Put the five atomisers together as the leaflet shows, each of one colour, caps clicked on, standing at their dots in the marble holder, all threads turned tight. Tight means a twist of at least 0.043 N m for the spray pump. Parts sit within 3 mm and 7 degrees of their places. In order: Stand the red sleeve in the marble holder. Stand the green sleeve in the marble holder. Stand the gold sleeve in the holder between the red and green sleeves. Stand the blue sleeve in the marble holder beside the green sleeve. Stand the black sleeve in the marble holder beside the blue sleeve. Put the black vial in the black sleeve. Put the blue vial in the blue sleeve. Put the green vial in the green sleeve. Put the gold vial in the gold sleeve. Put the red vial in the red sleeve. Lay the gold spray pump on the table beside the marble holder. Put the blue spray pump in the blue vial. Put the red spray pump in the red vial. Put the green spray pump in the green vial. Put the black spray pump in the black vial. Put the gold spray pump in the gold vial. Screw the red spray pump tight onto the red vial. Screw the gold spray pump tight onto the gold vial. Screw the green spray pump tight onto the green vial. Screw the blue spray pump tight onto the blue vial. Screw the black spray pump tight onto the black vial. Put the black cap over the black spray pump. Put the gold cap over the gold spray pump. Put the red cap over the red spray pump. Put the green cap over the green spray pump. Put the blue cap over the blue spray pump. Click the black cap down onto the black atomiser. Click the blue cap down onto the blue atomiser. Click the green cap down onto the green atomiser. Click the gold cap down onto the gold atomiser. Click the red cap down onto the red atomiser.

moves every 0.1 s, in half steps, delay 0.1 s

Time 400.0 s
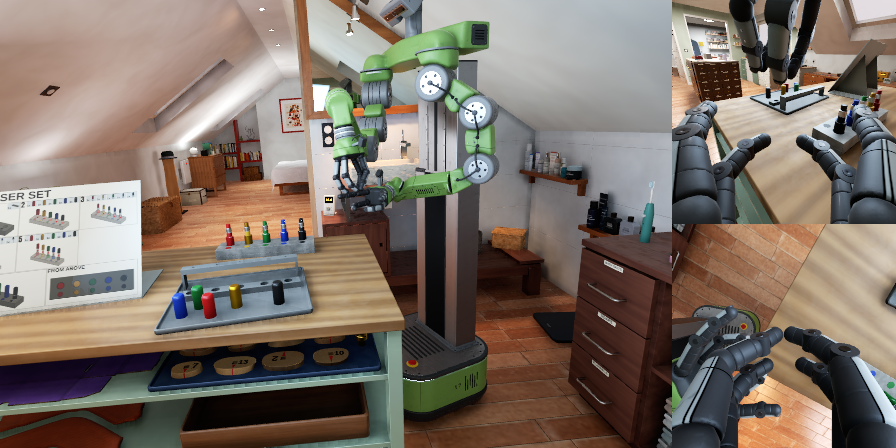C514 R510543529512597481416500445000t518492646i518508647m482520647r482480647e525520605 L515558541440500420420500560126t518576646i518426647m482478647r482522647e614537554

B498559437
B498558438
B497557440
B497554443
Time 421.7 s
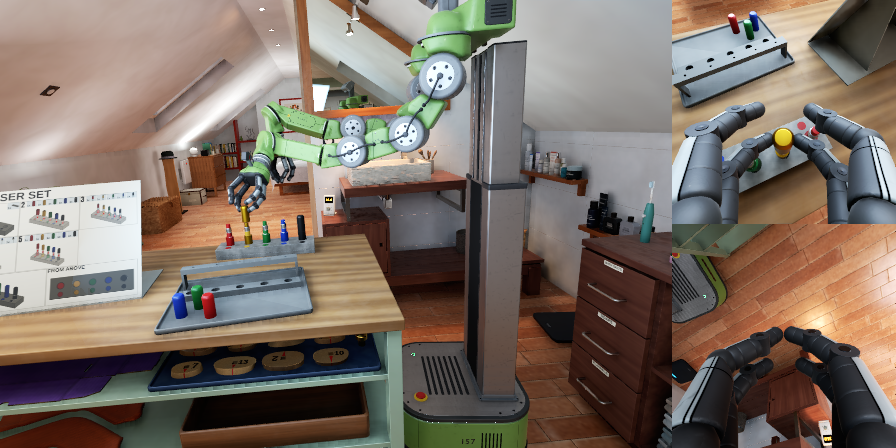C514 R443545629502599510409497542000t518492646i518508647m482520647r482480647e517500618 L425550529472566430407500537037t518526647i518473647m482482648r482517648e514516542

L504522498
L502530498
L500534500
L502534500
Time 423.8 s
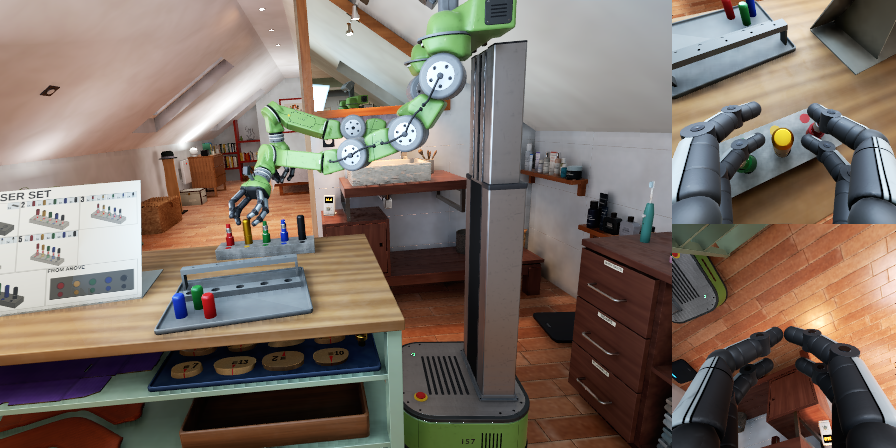C514 R443545629502599510409497542000t518492646i518508647m482520647r482480647e517500618 L425560529472566430407500537043t518529646i518470647m482472647r482528647e515518542

L504458496502498504500i500501500
L504456486510488518500
L503464474517476532500
L503474460523468541500
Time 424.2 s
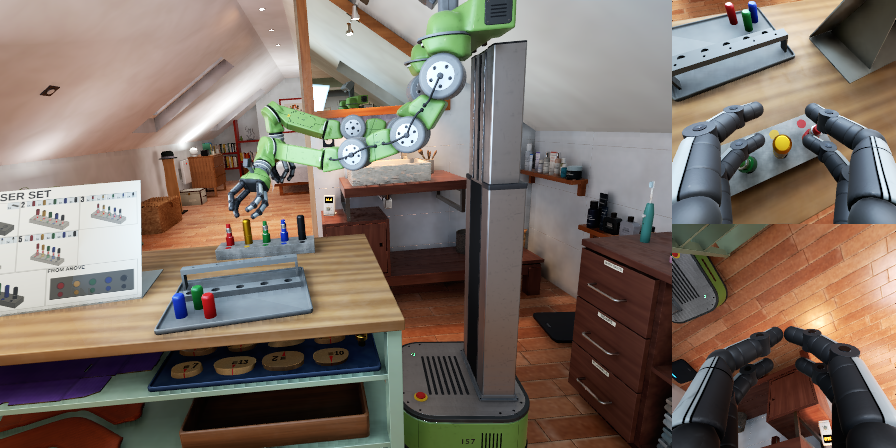C514 R443545629502599510409497542000t518492646i518508647m482520647r482480647e517500618 L425553527471567432406493533040t518528647i518472647m482472647r482529647e516518541

L503482450527464547500
L505490446529462547500
L505494446529460547500
L503498448529460545500
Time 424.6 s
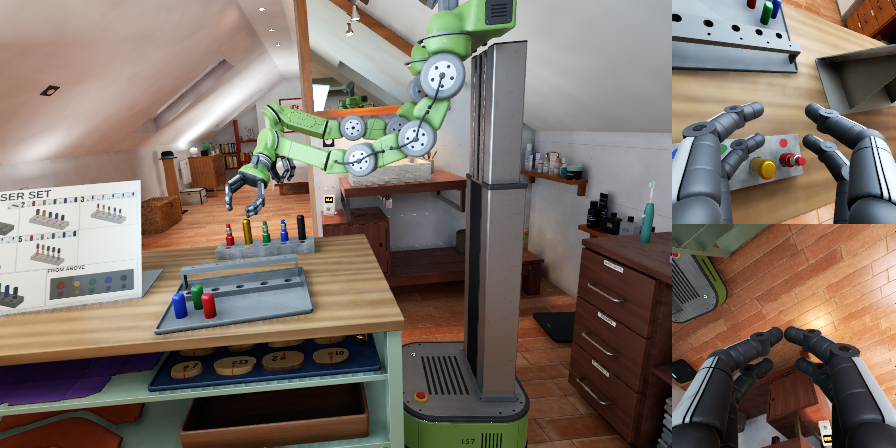C514 R443545629502599510409497542000t518492646i518508647m482520647r482480647e517500618 L425549516464569437411454499040t518528647i518472647m482472647r482529647e521524533

L503500452531460545500
L503500454533460545500r500499500
L503500452533460543500
L505502452535460541500
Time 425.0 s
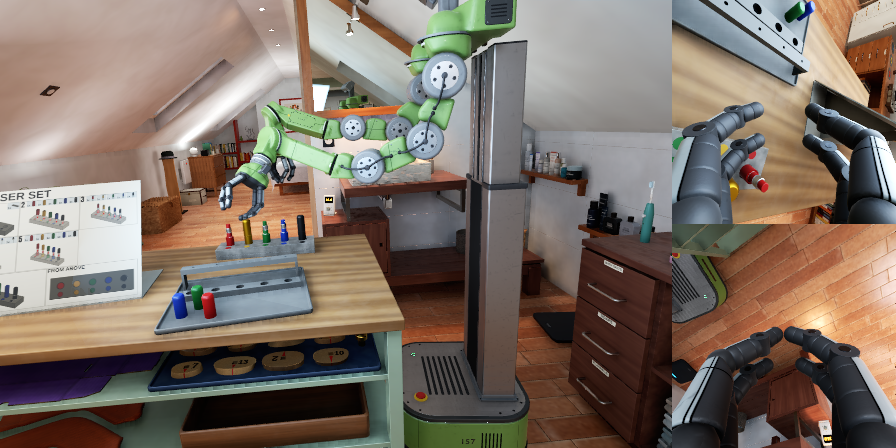C514 R443545629502599510409497542000t518492646i518508647m482520647r482480647e517500618 L425549507459571442434434465040t518528647i518472647m482472647r482529647e524527528

L505502454535460541500
L503502456535458541500
L503504458537458539500
L503502458539460537500
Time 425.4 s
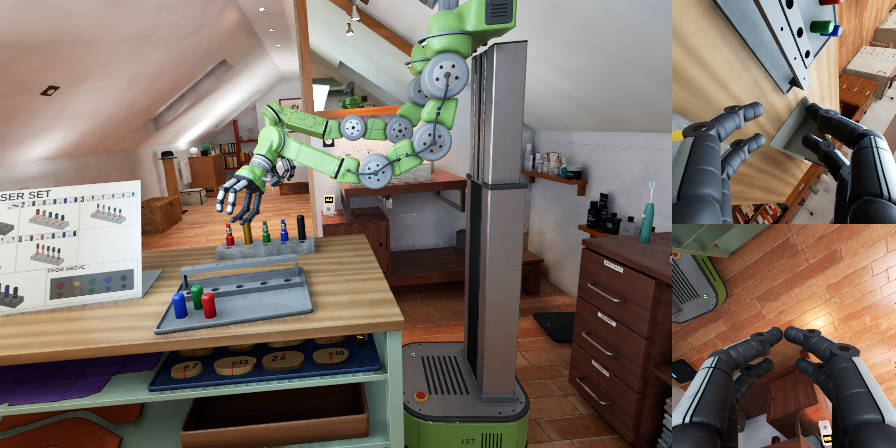C514 R443545629502599510409497542000t518492646i518508647m482520647r482480647e517500618 L425550496453572449477434428040t518528647i518472647m482472647r482528647e528531521

L503502458539460537500
L503500456539458537500
L505504458541458535500
L505502458543458533500
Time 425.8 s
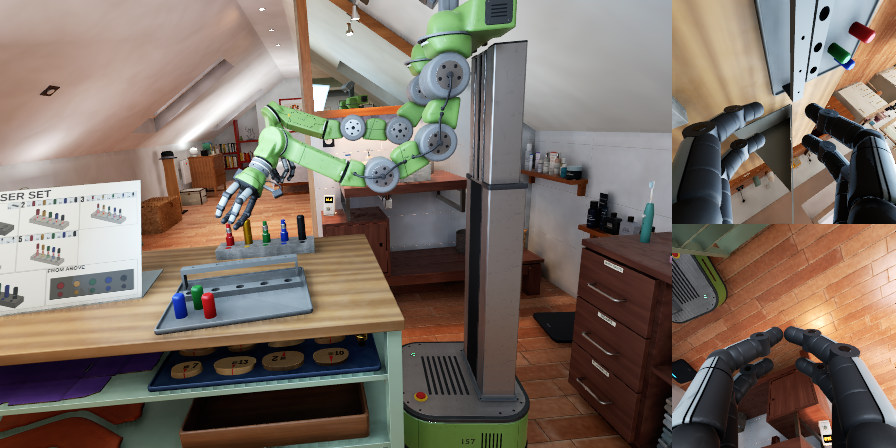C514 R443545629502599510409497542000t518492646i518508647m482520647r482480647e517500618 L425551487448573455518458411040t518528647i518472647m482472647r482528647e531532515

L505502458543458531500
L503502458543458531500
L503502458543458531500
L503502458543458529500
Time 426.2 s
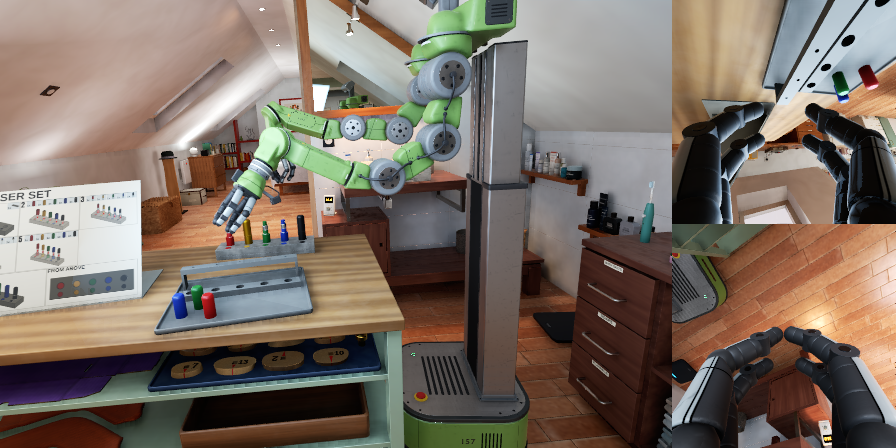C514 R443545629502599510409497542000t518492646i518508647m482520647r482480647e517500618 L425552478444574463552496415040t518528647i518472647m482472647r482528647e533533511

L503502460545458529500
L503502460547458527500
L503502458547460525500
L503502458547460525500
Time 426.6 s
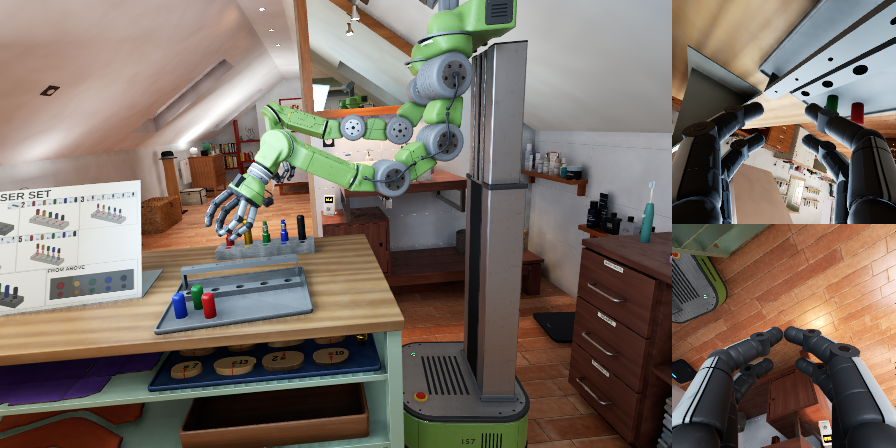C514 R443545629502599510409497542000t518492646i518508647m482520647r482480647e517500618 L425553469440574470573535441040t518528647i518472647m482472647r482528647e534533506

L505504458549458523500
L505502458549458523500
L503502458549458521500
L503502458551460519500
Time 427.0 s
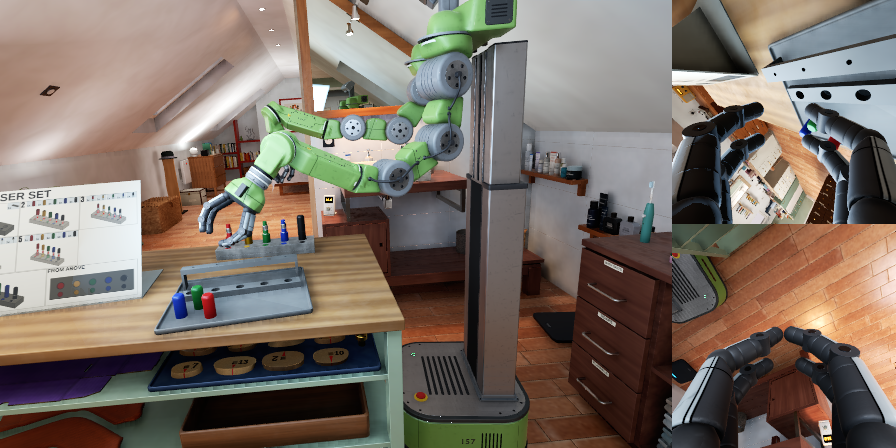C514 R443545629502599510409497542000t518492646i518508647m482520647r482480647e517500618 L426554461436573476577560478040t518528647i518472647m482472647r482528647e535532502

L503502458551460519500
L503502456550458517500
L503506456550460515500
L503504456552460515500
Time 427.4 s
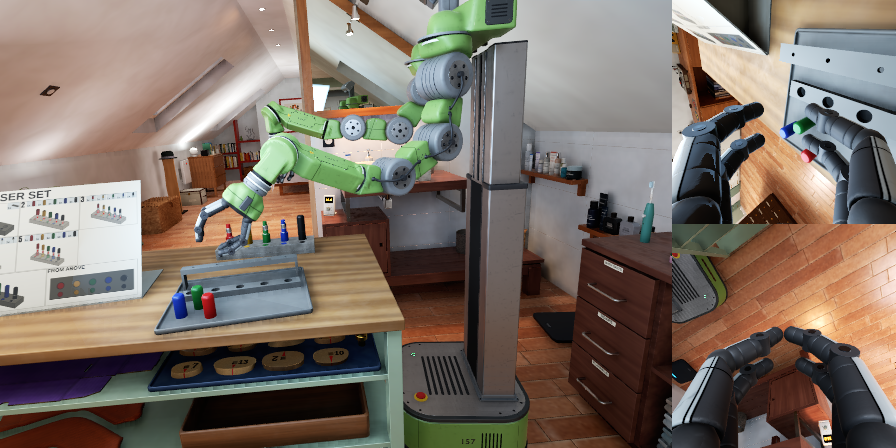C514 R443545629502599510409497542000t518492646i518508647m482520647r482480647e517500618 L426555451433572483567569526040t518528647i518472647m482472647r482528647e534530496

L505506456552460513500
L503506454552460513500
L505508452554460511500
L505510452554460509500
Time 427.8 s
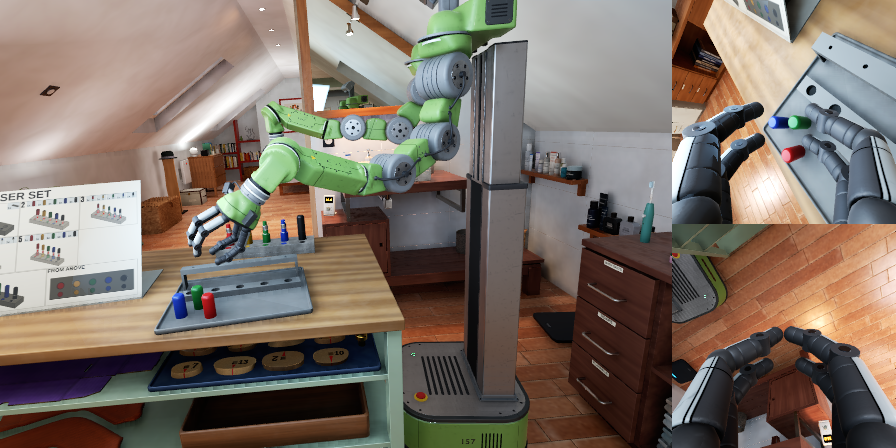C514 R443545629502599510409497542000t518492646i518508647m482520647r482480647e517500618 L426557440429570492543552574040t518528647i518472647m482472647r482528647e533526487

L503514452554460509500
L503520456552464507500
L503524460550466505500
L503528474538472503500
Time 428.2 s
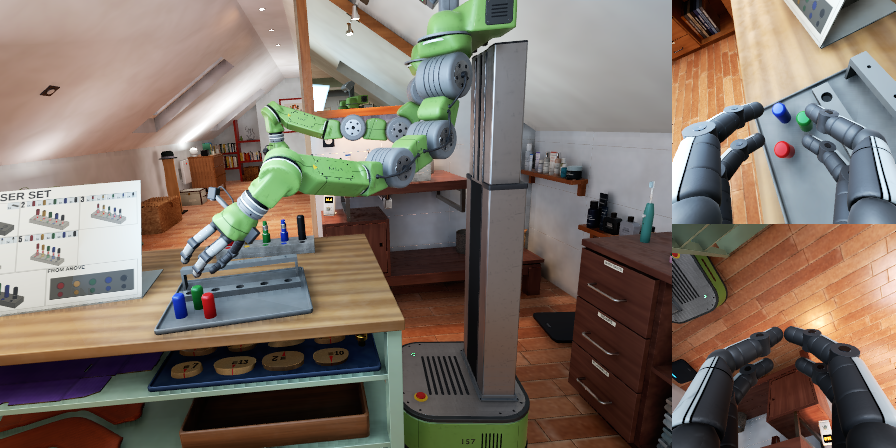C514 R443545629502599510409497542000t518492646i518508647m482520647r482480647e517500618 L426561429427568500516517597040t518528647i518472647m482472647r482528647e530521479

L504530486526480503500
L504520496512490502500
hold
L502496502500500500500
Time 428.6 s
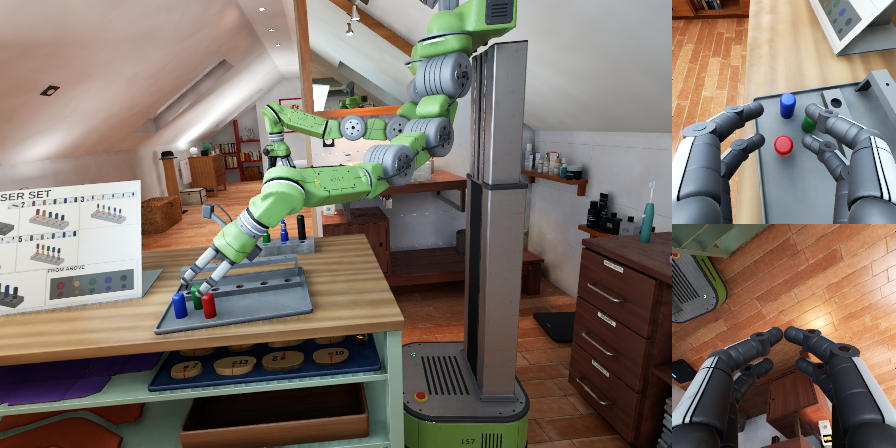C514 R443545629502599510409497542000t518492646i518508647m482520647r482480647e517500619 L426567426426567503503500600040t518528647i518472647m482472647r482528647e530521477

hold
hold
Le500514502
hold
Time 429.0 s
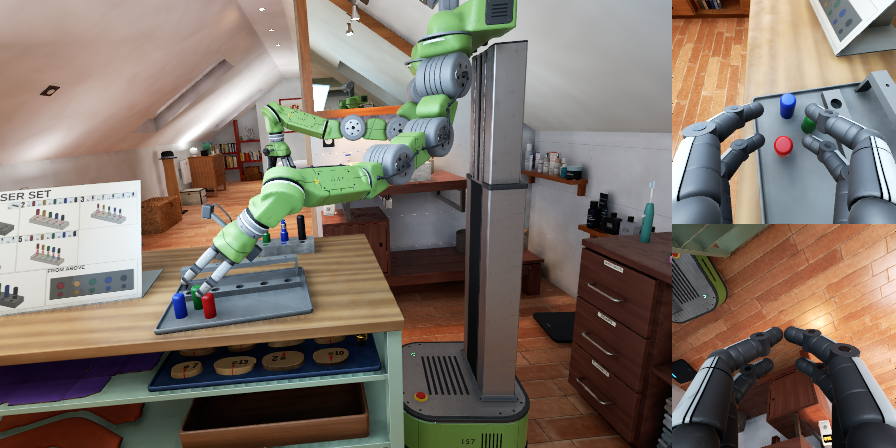C514 R443545629502599510409497542000t518492646i518508647m482520647r482480647e517500619 L426567426426567503503499600040t518528647i518472647m482472647r482528647e530521477

L504506504
L506522504498500500500
L506530504
L504526502
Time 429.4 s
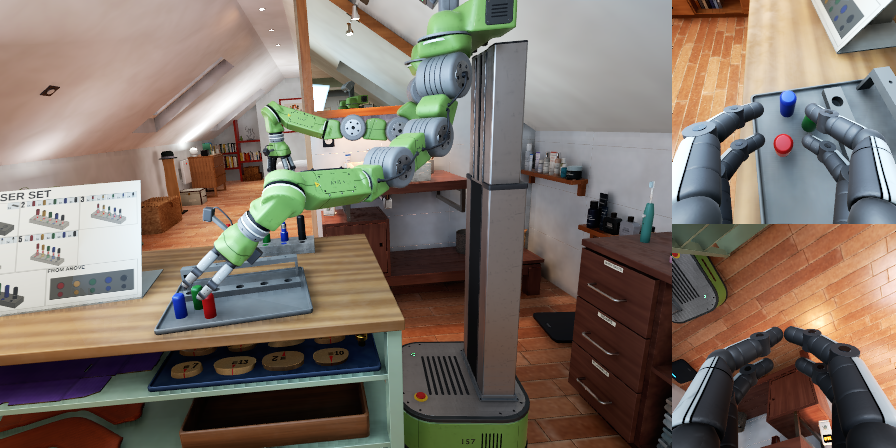C514 R443545629502599510409497542000t518492646i518508647m482520647r482480647e517500619 L426569426426567502503500600040t518528647i518472647m482472647r482528647e530523477

L502516502
L502506502
hold
hold
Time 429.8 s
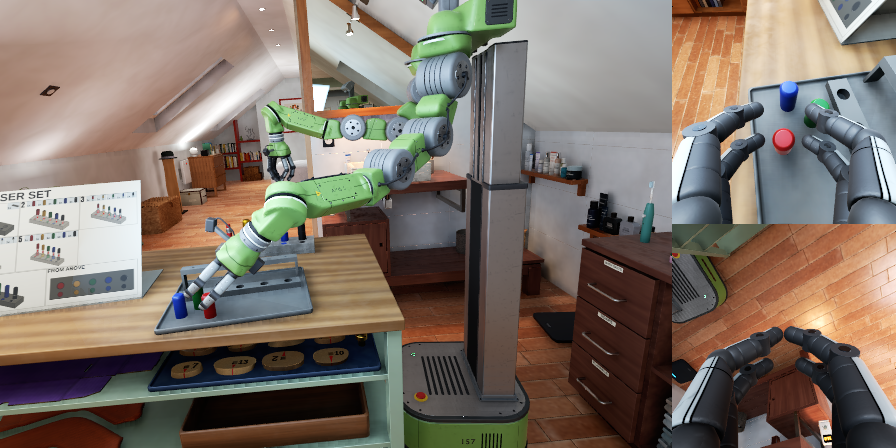C514 R443545629502599510409497542000t518492646i518508647m482520647r482480647e517500619 L426574426426567502503500600040t518528647i518472647m482472647r482528647e530524477

hold
hold
hold
L502496504
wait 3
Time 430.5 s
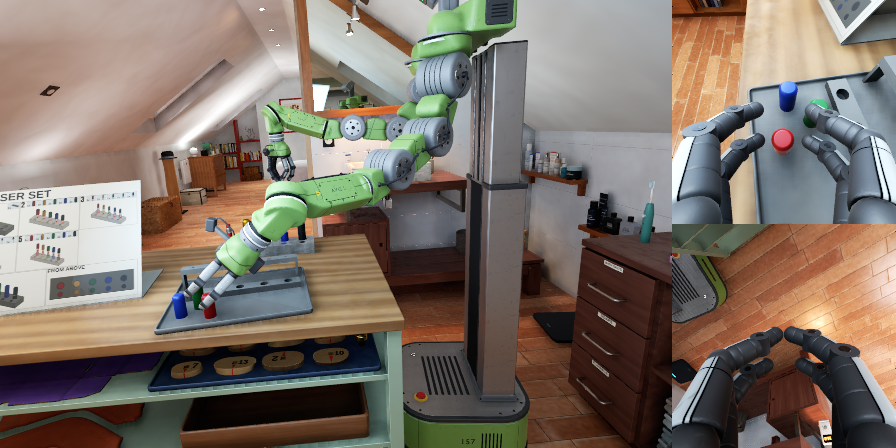C514 R443545629502599510409497542000t518492646i518508647m482520647r482480647e517500618 L426573427426567502503500600040t518528647i518472647m482472647r482528647e530524477

Lm500505502r500495502
Lm500507501r500493501
Lm500508500r500492500
Lm500510499r500490498
Lm500510499r500490498
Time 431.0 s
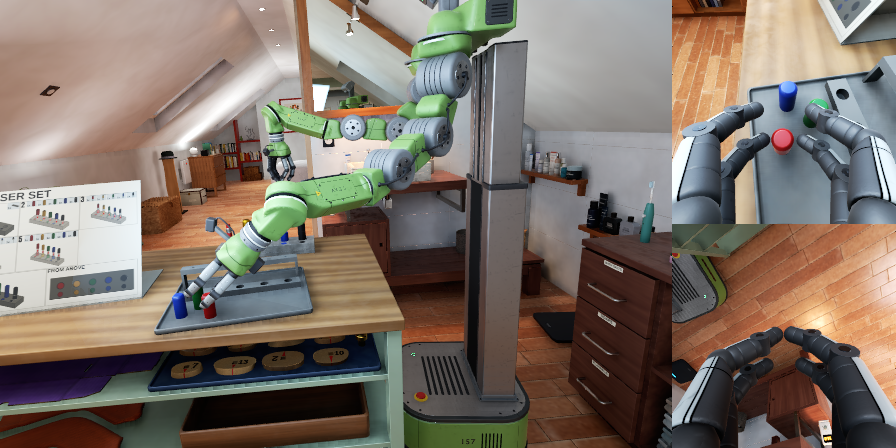C514 R443545629502599510409497542000t518492646i518508647m482520647r482480647e517500619 L426573427426567502503500600040t518528647i518472647m482480647r482520647e530524477

Lm500509498r500491498
Lm500510497r500491498
Lm500510497r500490498
Lm500510497
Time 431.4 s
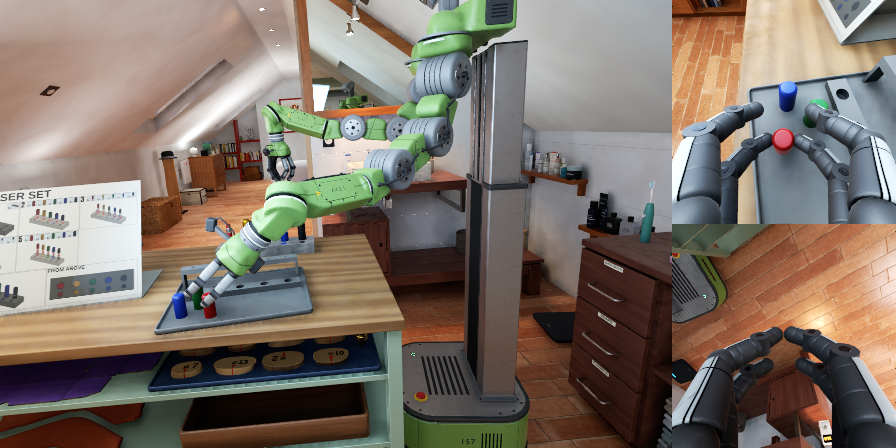C514 R443545629502599510409497542000t518492646i518508647m482520647r482480647e517500619 L426573427426567502503500600040t518528647i518472647m482482648r482517647e530524477

hold
hold
L502478502
L502458504
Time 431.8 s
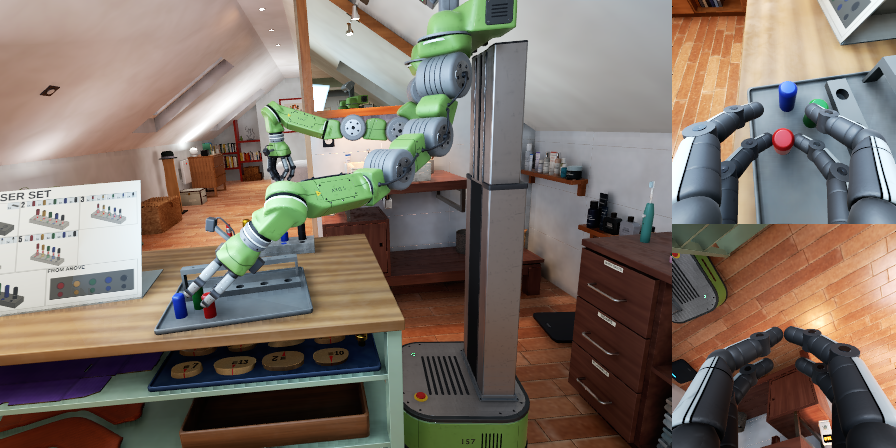C514 R443545629502599510409497542000t518492646i518508647m482520647r482480647e517500619 L426572427426567502503500600040t518528647i518472647m482482648r482517648e530523477

L502446518500504500500e500500508
L501444536500506500500
L500448560500508500500
L496456582500512500500
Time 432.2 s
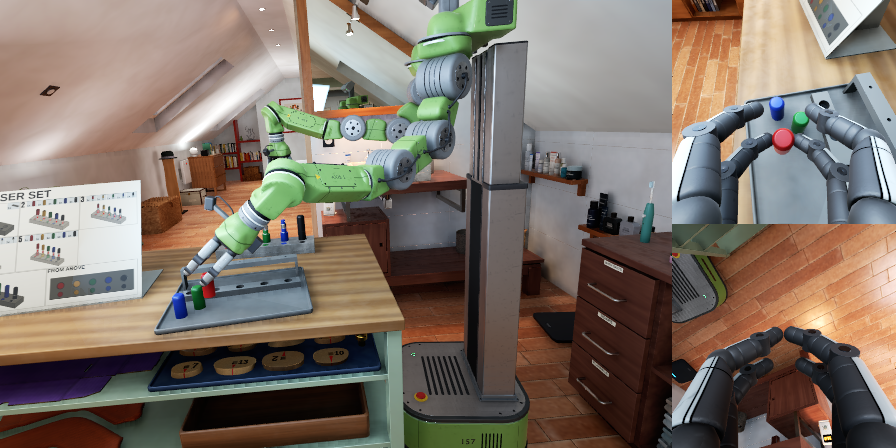C514 R443545629502599511409497542000t518492646i518508647m482520647r482480647e517500619 L426562432426567504506501600040t518528647i518472647m482482648r482517648e531524479

L497464602500514498500
L495466612500516498500
L495470618500518500500
L491472620500518500500
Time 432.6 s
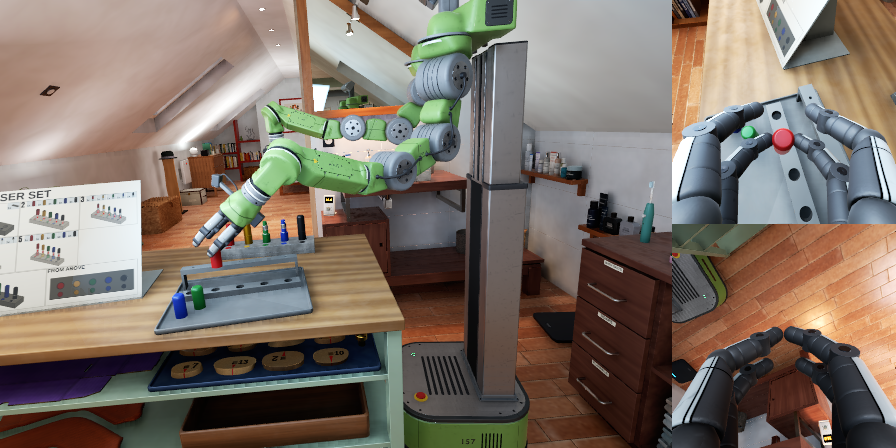C514 R443545629502599510409497542000t518492646i518508647m482520647r482480647e517500619 L425554454427568511516501599040t518528647i518472647m482482648r482517648e533526488

L487474620500518498500
L485474620502520500500
L481474619502520500500
L477474619500520500500
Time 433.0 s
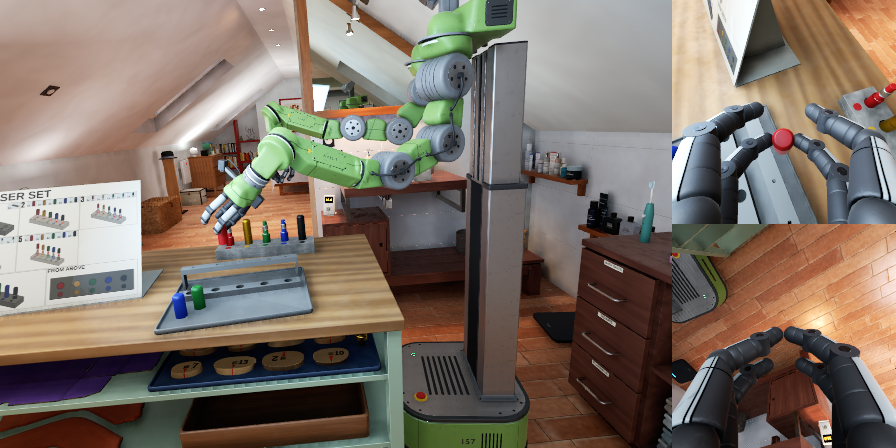C514 R443545629502599510409497542000t518492646i518508647m482520647r482480647e517500618 L422549480430568521529501596040t518528647i518472647m482482648r482517648e534527497

L473472617500518502500
L471474613502518502500
L469476605502516500500
L470480597502514500500
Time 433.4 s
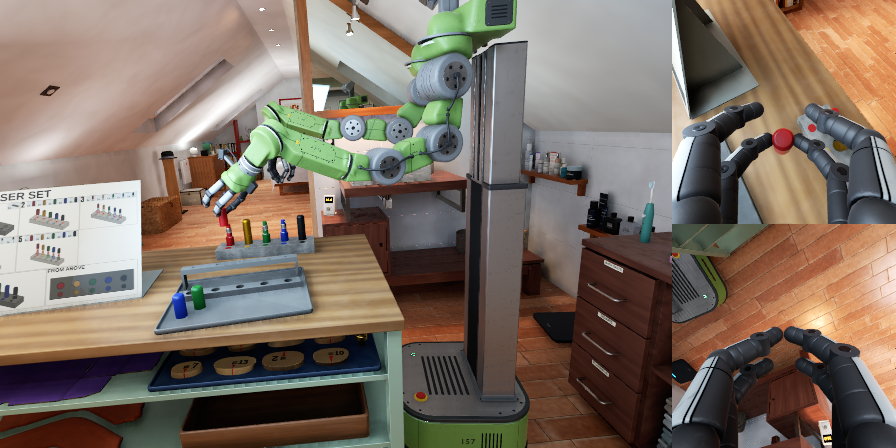C514 R443545629502599510409497542000t518492646i518508647m482520647r482480647e517500618 L414543508433568531543501590040t518528647i518472647m482482648r482517648e528524506

L474486587502514502500
L476492577500512502500
L480502567500508502500
L485514554500506502500
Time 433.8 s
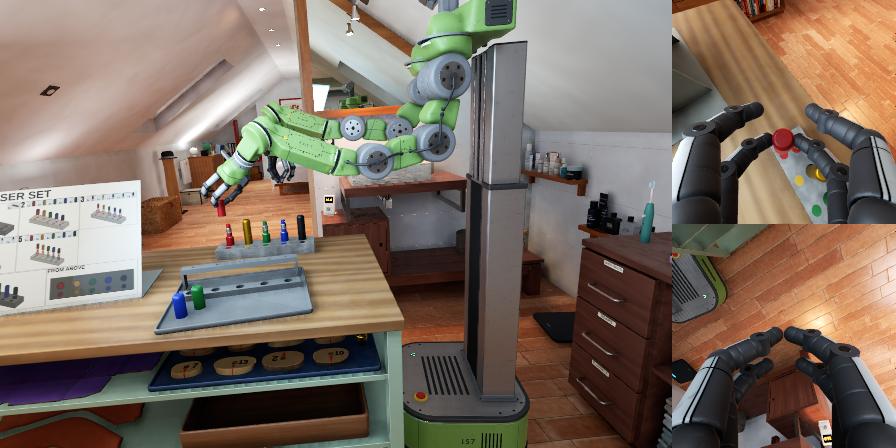C514 R443545629502599510409497542000t518492646i518508647m482520647r482480647e517500618 L408542526436567537550501586040t518528647i518472647m482482648r482517648e523521511

L493526534500506502500
L496530516
L500520504
hold
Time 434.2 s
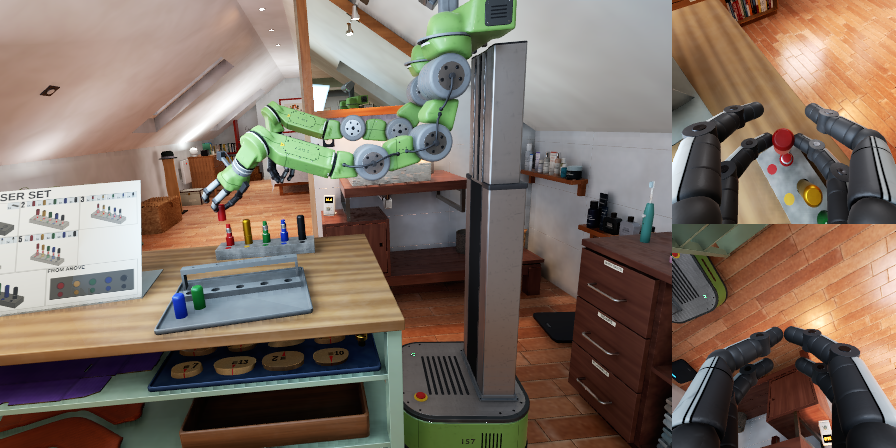C514 R443545629502599510409497542000t518492646i518508647m482520647r482480647e517500618 L407548531436567538553501585040t518528647i518472647m482482648r482517648e523522513

hold
hold
hold
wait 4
L518502496502500498500
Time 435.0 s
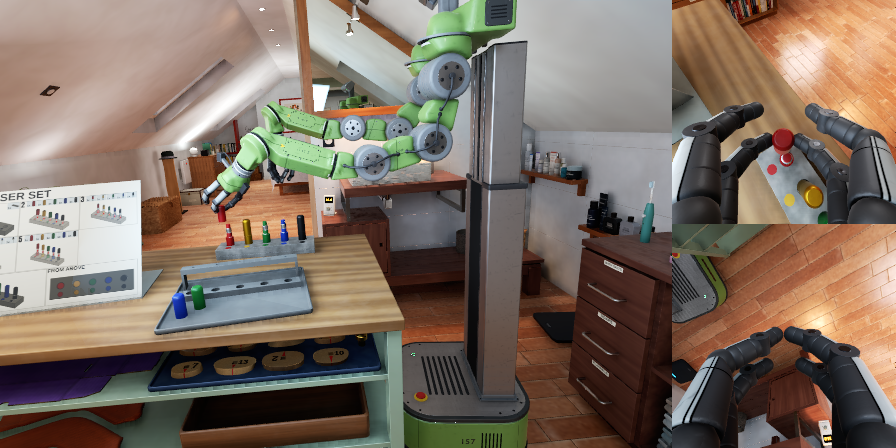C514 R443545629502599510409497542000t518492646i518508647m482520647r482480647e517500618 L407548531436567538553501585040t518528647i518472647m482482648r482517648e523523513

L532506493504500496500
L526506495
L510504498
L502508500
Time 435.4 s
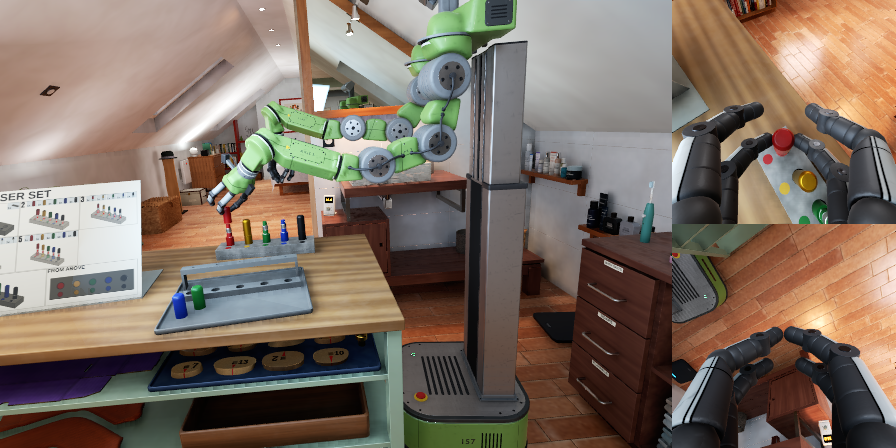C514 R443545629502599510409497542000t518492646i518508647m482520647r482480647e517500618 L411549529437567540553499585040t518528647i518472647m482482648r482517648e526524512

L500514502
L500524502
L502530502
L502532500
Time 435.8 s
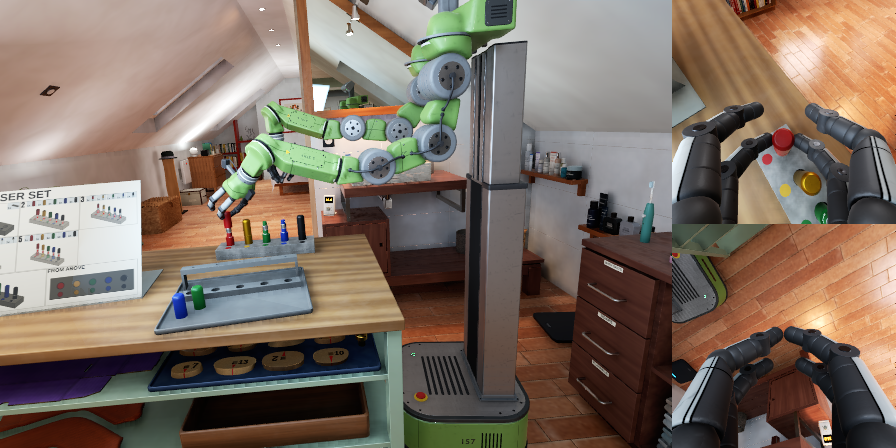C514 R443545629502599510409497542000t518492646i518508647m482520647r482480647e517500618 L411554530438567540553499585040t518528647i518472647m482482648r482517648e526526512

L504532500
L502522500
L502512502
L502504502
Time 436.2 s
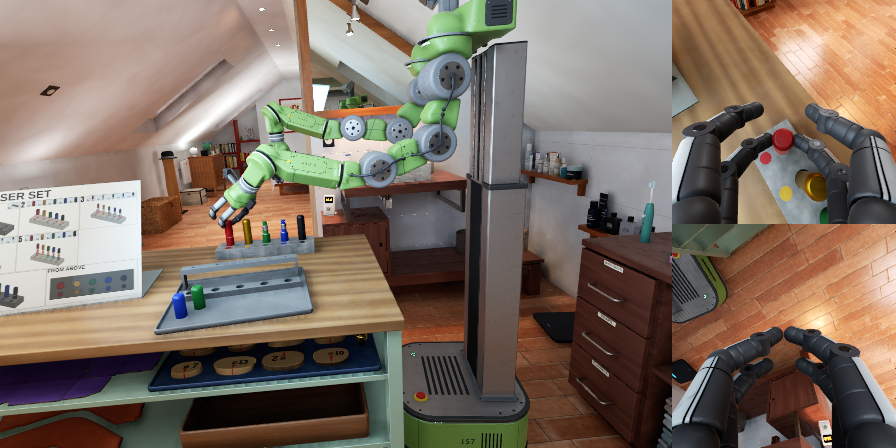C514 R443545629502599510409497542000t518492646i518508647m482520647r482480647e517500618 L411560530438567540553499585040t518528647i518472647m482482648r482517648e527527512

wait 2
Lm500508498r500493498
Lm500503499r500498499
Lm500499500r500501500
Lt500502500i500498500m500499500r500501500
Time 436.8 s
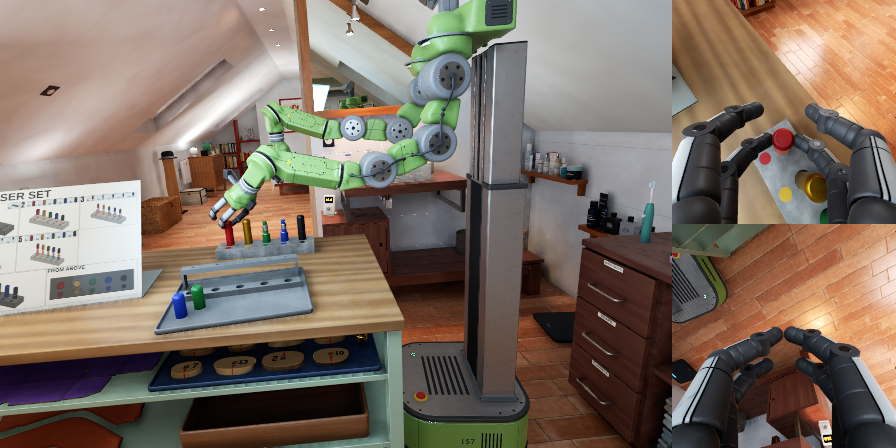C514 R443545629502599510409497542000t518492646i518508647m482520647r482480647e517500618 L411560530437567540553499585040t518528647i518472647m482482648r482518648e527528512

Lt500503500i500497500m500498500r500502500
Lt500504500i500496500m500498500r500502500
Lt500505500i500495500m500494499r500506499
Lt500502500i500497500m500490499r500510499
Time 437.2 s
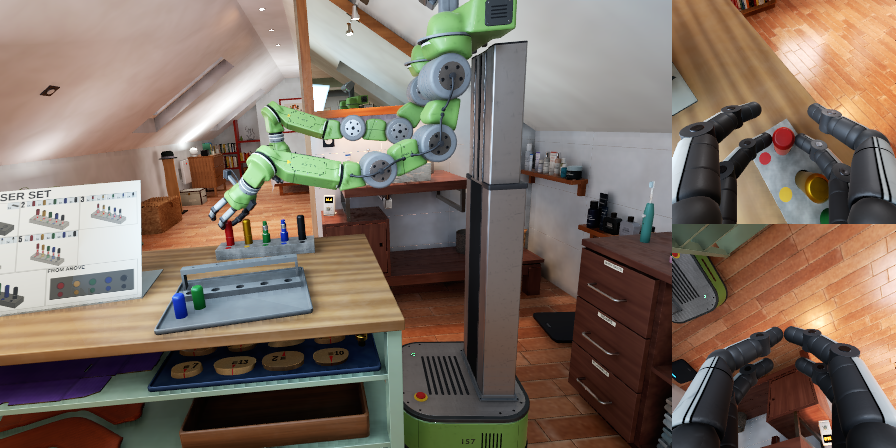C514 R443545629502599510409497542000t518492646i518508647m482520647r482480647e517500618 L411560530438567540553499585046t518531647i518469647m482479648r482520648e527528512

Lt500499500i500499500r500510499
Lt500497500i500502500
L502494500i500503500
L502474500
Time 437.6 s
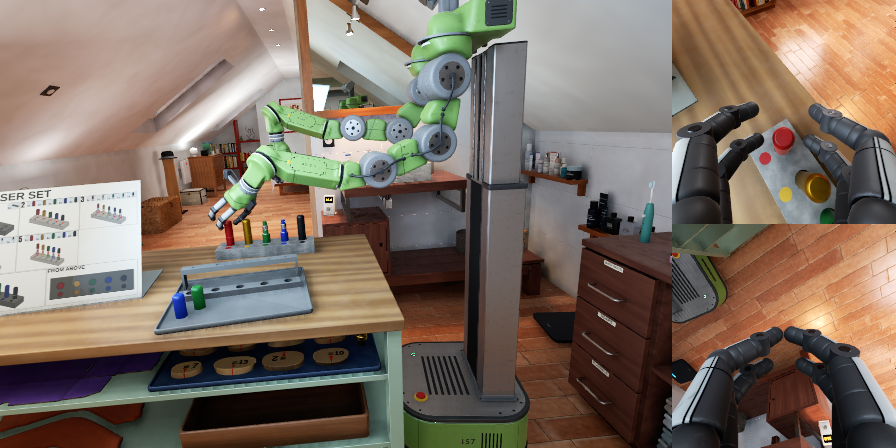C514 R443545629502599510409497542000t518492646i518508647m482520647r482480647e517500618 L411560530438567540553499585047t518531647i518468647m482470647r482530647e527527512

L504454494
L505450472500494500500
L507456444500488498500r500499500
L508474416500484498500
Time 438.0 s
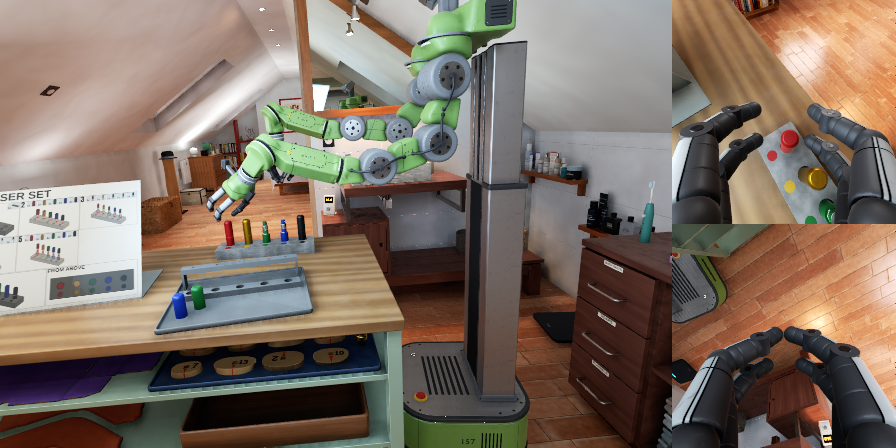C514 R443545629502599510409497542000t518492646i518508647m482520647r482480647e517500618 L411550523436568537549499587045t518530647i518470647m482470647r482531647e527525510

L509490398500480498500
L511502384498476498500
L511510376498472498500
L511512376498470498500
